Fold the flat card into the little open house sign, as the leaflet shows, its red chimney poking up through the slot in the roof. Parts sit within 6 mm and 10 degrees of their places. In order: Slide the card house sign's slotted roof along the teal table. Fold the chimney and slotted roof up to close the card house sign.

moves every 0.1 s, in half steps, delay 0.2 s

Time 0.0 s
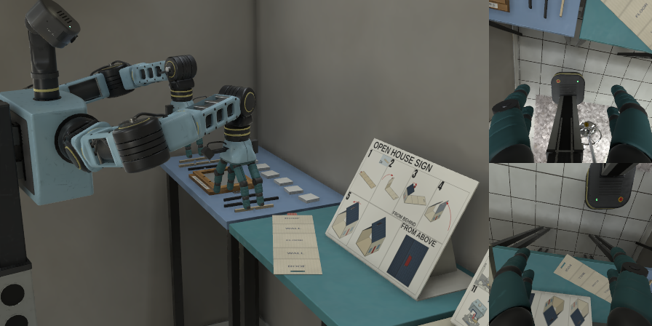C517 R492637627500600500445500584112t519434631i519566631m481566631r481434631e447590565 L453632710500600500555500416112t519566631i519434631m481434631r481566631e399594761

R496498500 L496498501
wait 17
R498502505t500501500i500499500m500499500r500501500 L497502503t500499500i500501500m500501500r500499500
R499512526499502498500t500505500i500495500m500495500r500505500e524518512 L491516521497502499500t500495500i500505500m500505500r500495500
R500526549499504496500e532490526 L486534542497504497500r500495500
R498540572499506496500t500504500i500496500m500496500r500504500e537452546 L483548562494506496500t500495500i500505500m500505500r500495500
R500550594498508494500t500504500i500496500m500496500r500504500e543416571 L479560579492508495500t500495500i500505500m500505500r500495500
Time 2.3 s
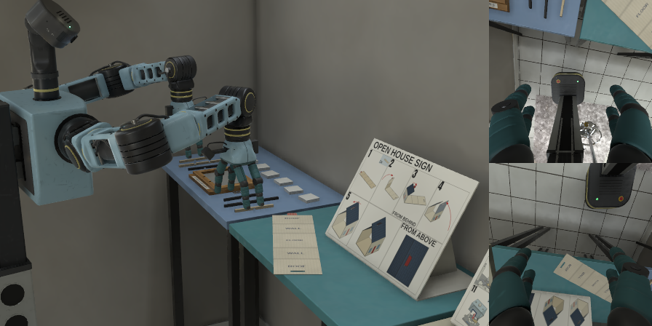C517 R493638628500600500446500584109t519437631i519563631m481563631r481437631e448591566 L453633711500600499555500416110t519563631i519437631m481437631r481563631e399594762

R498558612498508494500t500504500i500496500m500496500r500504500 L474568589492508495500t500495500i500505500m500505500r500495500
R500564622500506494500t500504500i500496500m500496500r500504500 L471576597490508495500t500495500i500504500m500504500r500496500
R499566625500506494500t500504500i500496500m500496500r500504500 L472578599490508495500t500496500i500504500m500504500r500496500
R499568625502506493500t500504500i500496500m500496500r500504500e560466629 L472578599490510495500t500496500i500504500m500504500r500496500
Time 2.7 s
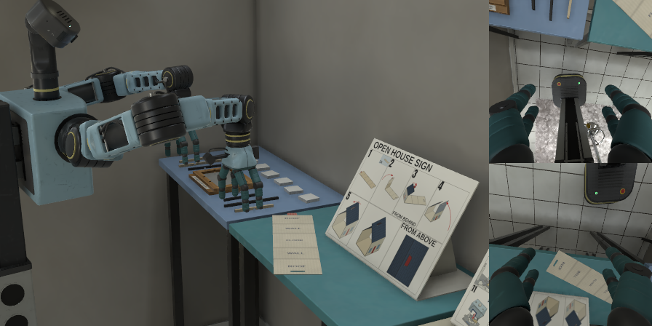C517 R493646642502600497450504586099t519443631i519558632m481558632r481442631e455580575 L451643723503600495551494414098t519556631i519443631m481443631r481557631e391600771

R497568626502508493500t500504500i500496500m500496500r500504500 L472578599491510493500t500496500i500504500m500504500r500496500
R497568626502508495500t500504500i500496500m500496500r500504500 L472578599491510493500t500495500i500504500m500504500r500496500
R497566626500508496500t500504500i500496500m500496500r500504500e548518636 L472578599491508493500t500495500i500504500m500504500r500496500
R500566627500508494500t500504500i500496500m500496500r500504500e545540628 L472578601492508495500t500495500i500504500m500504500r500496500
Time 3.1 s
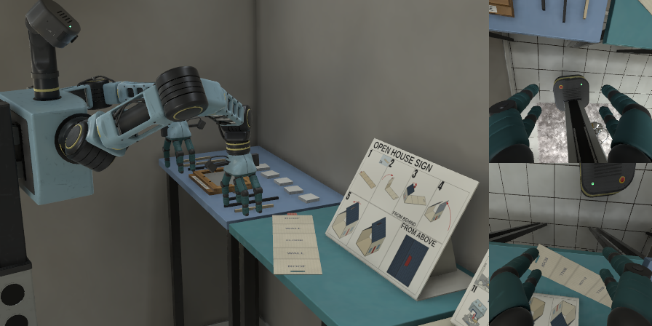C517 R494657661505600495454507588090t519447631i519553632m481553632r481447631e464572596 L447655739505599489546488412088t519551631i519447631m481447631r481553631e379608780

R498562617502508493500t500504500i500496500m500496500r500504500e539554613 L474572594492508495500t500495500i500504500m500504500r500496500
R498546584502506495500t500504500i500496500m500496500r500504500 L481552567t500495498i500504500m500504500r500496500
R496526546t500504500i500496500m500496500r500504500 Lt500495495i500504500m500504500r500496500
Rt500504498i500496500m500496500r500504500 L494510511t500495491i500504499m500504499r500496499
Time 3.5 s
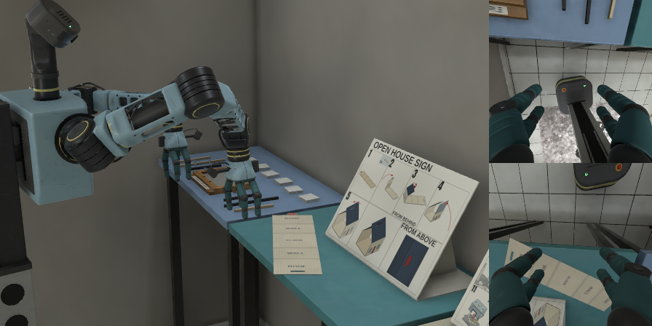C517 R495667680508599493458510590080t519452631i519549631m481549631r481451631e472576616 L443667754507598483542482411078t519545631i519452631m481452631r481548631e367614785

Rt500504495i500496499m500496499r500504499 Lt500496491i500505497m500505497r500495497
Rt500505491i500496496m500496496r500504496 Lt500495492i500505494m500505494r500495494
Rt500505490i500495493m500496493r500505493 Lt500494493i500505491m500505491r500495491
Rt500505492i500495491m500495491r500505491 Lt500493494i500505491m500505491r500495491
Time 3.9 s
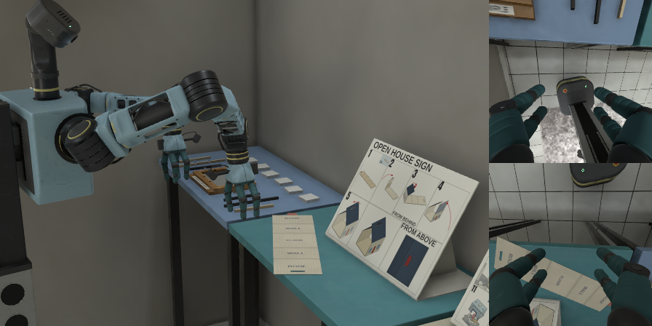C517 R494669684508599494459509591070t519458628i519544631m481544631r481456631e473579622 L442670757508598483541481411066t519538622i519457630m481457630r481543630e364615785

Rt500506493i500495491m500495491r500505491 Lt500493494i500505492m500505492r500495492
Rt500507494i500495492m500494492r500505492 Lt500494495i500506493m500506493r500494493
Rt500507494i500494493m500494493r500506493 Lt500496496i500507494m500507494r500494494
Rt500506495i500493494m500493494r500507494 Lt500497497i500507494m500507494r500493494 B505500493
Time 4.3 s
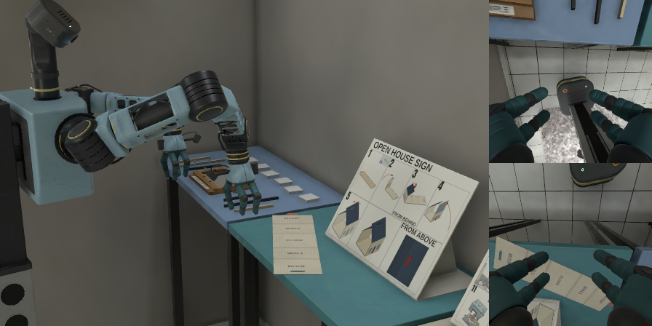C517 R494669684508599494459509591056t519466617i519538621m481538621r481462621e473579622 L443670757508598483541481411050t519530614i519463620m481463620r481536620e364615785

Ri500493494m500493494r500507494 Lt500497498i500506495m500506495r500494495 B513499479
Rt500503497i500494495m500494495r500506495 Lt500497498i500504496m500504496r500495496 B524499463
Rt500503498i500496496m500496496r500504496 Lt500496499i500503497m500503497r500497497 B533498449
Rt500503498i500497497m500497497r500503497 Lt500496499i500502497m500502497r500497497 B541497438
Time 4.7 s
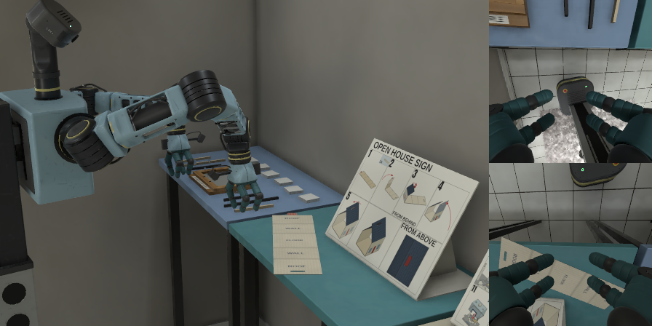C517 R497669681509599494462509592041t519473611i519530614m481530614r481470614e474579620 L448669756508598482537481409038t519525610i519472613m481472613r481529613e369615787

Rt500504499i500497498m500497498r500503498 Lt500495500i500503498m500503498r500497498 B546496430
Rt500504500i500497498m500497498r500503498 Lt500495500i500503498m500503498r500497498 B549496426
Rt500505500i500497499m500497499r500503499 Lt500495500i500504499m500504499r500496499 B548496426
Rt500505500i500497499m500497499r500503499 Lt500495500i500504499m500504499r500496499 B545496431
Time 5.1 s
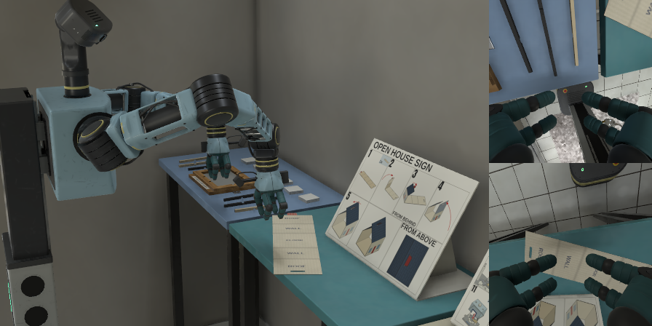C517 R515670664507599492480509597032t519477609i519526610m481526610r481474610e480579610 L481670747504598481520481404029t519520609i519475610m481475610r481525610e404615791

Rt500505499i500496499m500496499r500504499 Lt500495500i500505500m500505500r500495500 B540496439
Rt500505500i500494500m500494500r500506500 Lt500495500i500505500m500505500r500495500 B532497451
Rt500505500i500495500m500495500r500505500 Lt500495500i500505500m500505500r500495500 B522499465
Rt500505500i500495500m500495500r500505500 Lt500495500i500505500m500505500r500495500 B512500481
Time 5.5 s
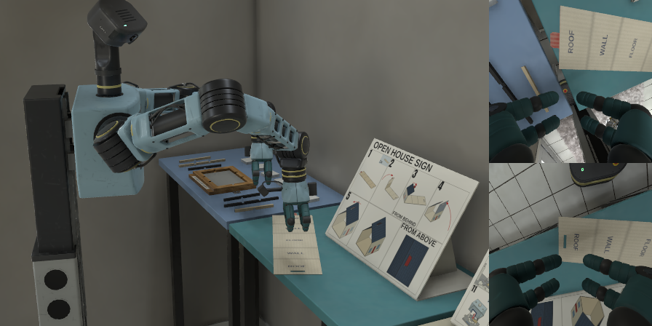C517 R529670643505599491498509600023t519483609i519522609m481522609r481478609e484578595 L511670730500598481502481402018t519514609i519479609m481479609r481520609e446615789

Rt500505500i500495500m500495500r500505500 Lt500495500i500505500m500505500r500495500
Rt500505500i500495500m500495500r500505500 Lt500495500i500505500m500505500r500495500
Rt500505500i500495500m500495500r500505500 Lt500496500i500505500m500505500r500495500
Rt500505500i500495500m500495500r500505500 Li500505500m500505500r500495500
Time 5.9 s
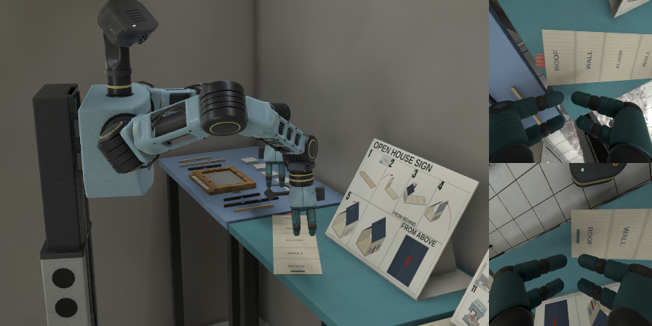C517 R532669637505599491503509600010t519489609i519516609m481516609r481484609e484578590 L518669725499598481497481402006t519508609i519485609m481485609r481515609e460615786

Rt500504500i500495500m500495500r500505500 Li500505500m500505500r500495500
Ri500495500m500495500r500505500 Li500505500m500505500r500495500
Ri500495500m500495500r500505500 Li500505500m500505500r500495500
Rt500501500i500495500m500495500r500505500 Li500501499m500501499r500499499
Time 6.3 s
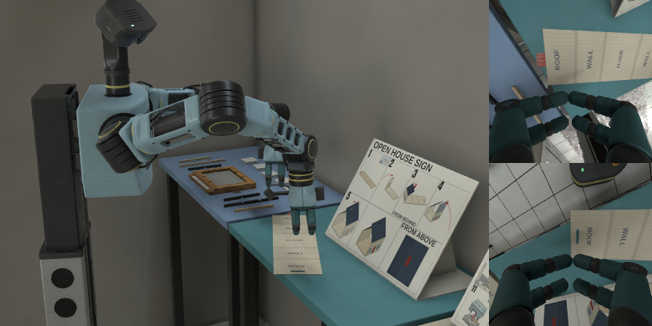C517 R532670637505599491503509600000t519495609i519510609m481510609r481490609e485579591 L518670726499598481497481402000t519505609i519490609m481491609r481509609e459615786

Rt500502499i500498498m500498499r500502499 Lt500498498i500503497m500502498r500498498
Rt500503498i500497497m500498498r500502498 Li500503497
Li500503498
Lt500498499
hold
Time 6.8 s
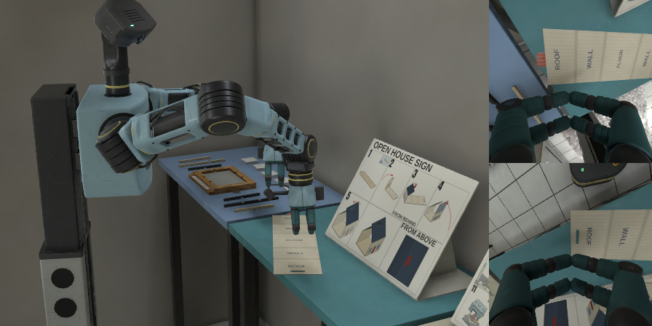C517 R532669637505599491503509600000t519495609i519508610m481507609r481493609e485579591 L517670726500598481497481402000t519505609i519492609m481493608r481507608e459615786

Rt500501499
R496498495i500498498 L499498496 B500500502
R494498490500502500500 L501498491500502500500t500499499i500502498 B500500505
R492500479500504500500 L504500483500504500500 B501501508
R489500472500506500500t500501499 L506500476500506500500 B501501512
R487500466500508500500 L509500469500508500500 B501501515
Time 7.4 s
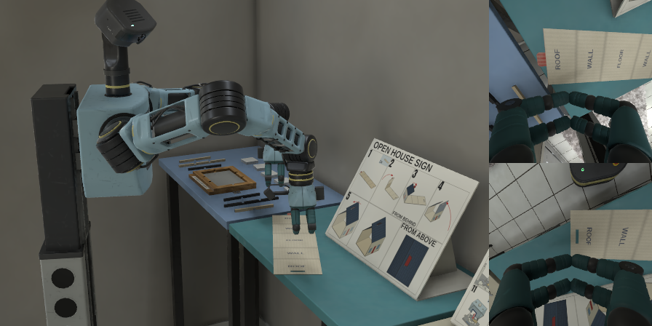C517 R532669637505599491503509600000t519495609i519508609m481507609r481493609e485578591 L517670726500598481498481402000t519504609i519492609m481493608r481507608e459615786

R485498461500508500500 L510498464500508500500 B501501517
R480498454500510500500 L511498457499510498500i500502499 B502501519
R480498448500510500500 L512498453499510498500 B502501521
R478500444500512500500 L515500449499512498500 B502501523
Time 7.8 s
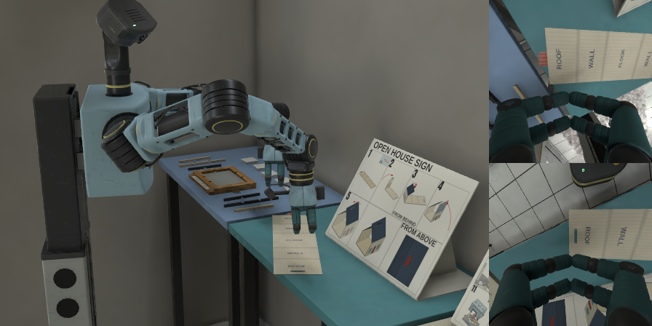C517 R532670638505599491503509600000t519495609i519508609m481507609r481493609e487578591 L517670727499598481498481402000t519505609i519492609m481493608r481507608e458615786

R478500442500512500500 L515500449500512500500 B501502523
R478498442498512501500t500500499 L514498447500512500500i500501498 B501502524
R478498442498512501500e473508452 L514498447500512500500 B502502523
R478498444498512501500i500499499 L515498449499512498500t500500499 B502501523
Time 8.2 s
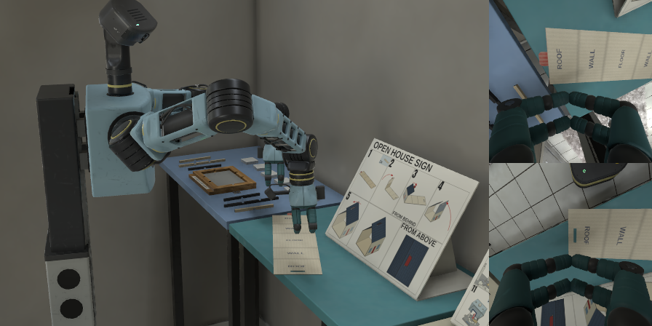C517 R532670639505600492502508600000t519495609i519508609m481507609r481493609e489577590 L517670727499598481498481402000t519505609i519492609m481493608r481507608e457616785

R479500446500512500500i500499499 L515500451499512498500i500502499 B502501521
R481500450500512500500 L514500454499510498500 B501501520
R480498454500510500500 L509498458500508500500t500499500 B501501517
R483498462498508501500i500498499 L509498467500508500500 B501501515
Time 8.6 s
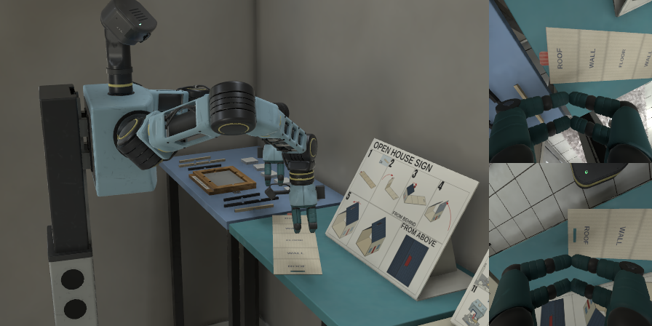C517 R532669639505599491502509600000t519495608i519508609m481507609r481493609e490578588 L517670727499598481498481402000t519505608i519491608m481493608r481507608e456616783

R486498469498506501500 L506498472 B501501512
R491500476 L507500478499506498500 B501501509
R492500486498504501500t500501500 B500500505
R495498491
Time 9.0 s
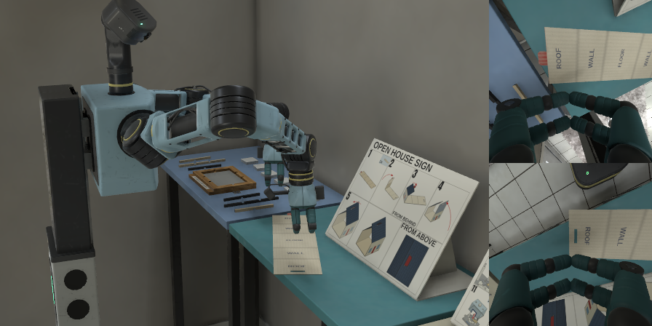C517 R532669638505599491502508600000t519495608i519508609m481507609r481493609e490580586 L517670726499598481498481402000t519505609i519492608m481493608r481507608e455616781

hold
L497498499
hold
hold
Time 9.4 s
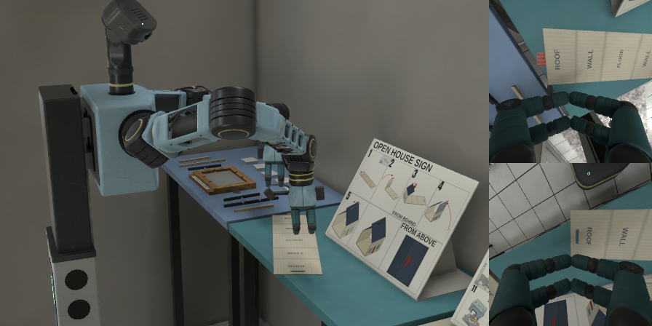C517 R532669637505599491503509600000t519495609i519508609m481507609r481493609e490580586 L517670726500598481497481402000t519505609i519492609m481493608r481507608e455616781

R501538502 L514536509
R503578503 L528572517
R506612504t500502499 L544606524
R508620505 L546614525500500500500
